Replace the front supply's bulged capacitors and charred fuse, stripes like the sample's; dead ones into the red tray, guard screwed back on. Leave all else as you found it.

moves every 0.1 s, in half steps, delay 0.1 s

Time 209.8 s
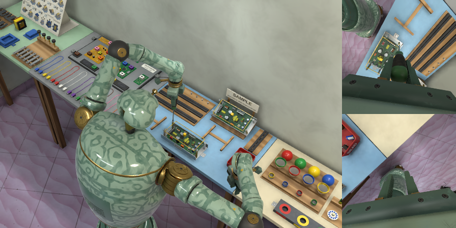C549 R578874468501600500538500408028e573811396 L511850579500600500530500595029e449759567

L498500494498602500500e458564581
L494500496496616500500
L494500496496616498500e470570562
L494500496498616498500
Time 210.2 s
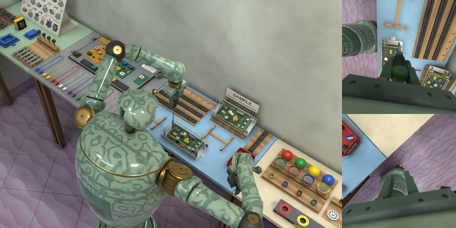C549 R578874468501600500538500408028e573811396 L510850579500600501579500561029e443768578

L494500498496616500500
L496500498498616500500
L496500498498616500500
L496500498498618500500
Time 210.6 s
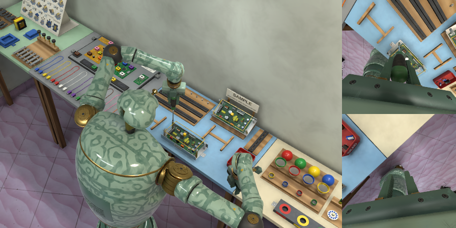C549 R578874468501600500538500408028e573811396 L509850579500600501597500477029e439780587

L496500500498616498500
L496500500498618498500
L498500502498616498500
L498500502498618500500
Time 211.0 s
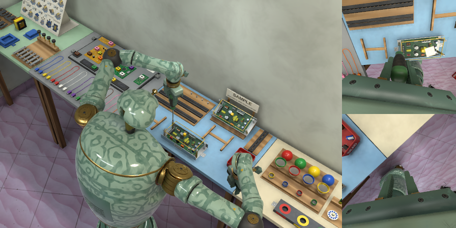C549 R578874468501600500538500408028e573811396 L508850580500600501543500410029e437789591

L500500502498618500500
L500500500500618498500
L502500500500616498500
L504500500498618498500
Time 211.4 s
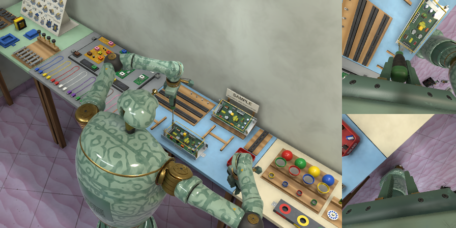C549 R578874468501600500538500408028e573811396 L508850581500600501456501410029e437798593

L504500500498616500500
L504500498498618498500
L504500498498616498500
L504500496498618498500
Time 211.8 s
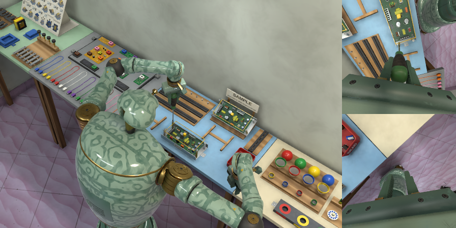C549 R578874468501600500538500408028e573811396 L509850581500600500402500478029e439807594

L506500496500618498500
L504500494500618498500
L504500494498616498500
L504500494498616498500e510524495
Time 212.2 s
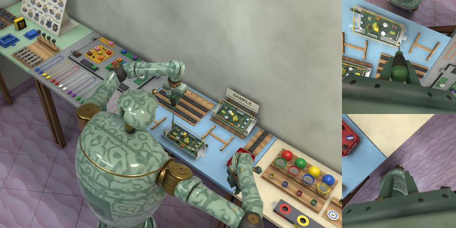C549 R578874468501600500538500408028e573811396 L510850581500600501423500563029e442814593

L501500492498618498500e506510498
L499502492500616498500e500504500
L499500492498610498500e500500500
L500492496498568500500e500490500
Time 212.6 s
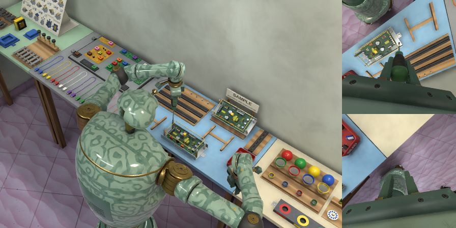C549 R577874468501600500538500408028e573811396 L511850580500600501500499600029e443817593

L500484498498516500500e498478502
L500484500498454500500
L498492504498406500500
L498496504500386500500
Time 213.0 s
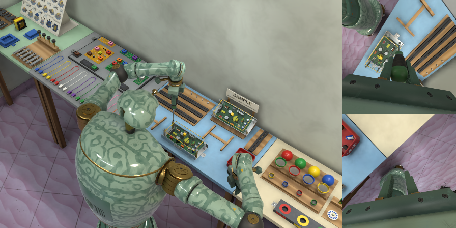C549 R578875468501600500538500408028e573811396 L511848580500600500515500599029e443813593

L498498504500384500500
L496498504500384500500e490466501
L494498504498382502500
L494498502498382502500
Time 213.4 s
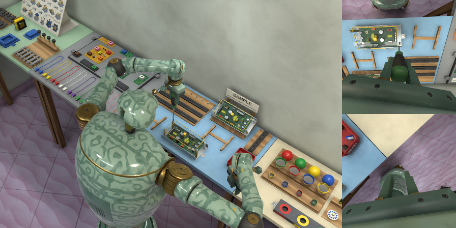C549 R578874468501600500538500408028e573811396 L510848581500600500433500574029e440804593

L494496500500384500500
L494498498500384500500
L494498498498382502500
L494498498498384502500
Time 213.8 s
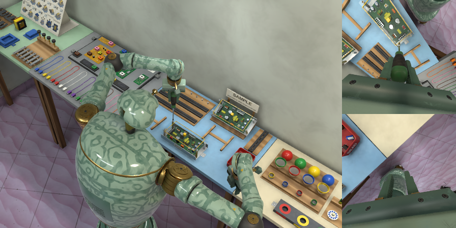C549 R578874468501600500538500408028e573811396 L509848581501600500400501493029e438796593

L496498498500382500500
L496498496500384500500
L496498494498382502500
L498498494498382502500
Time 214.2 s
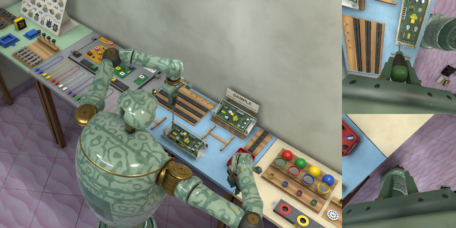C549 R578874468501600500538500408028e573811396 L508848581501600500442500418029e437787591

L500498494498384500500
L500498494500384500500
L500498494500384502500
L502498494498384500500e509466479
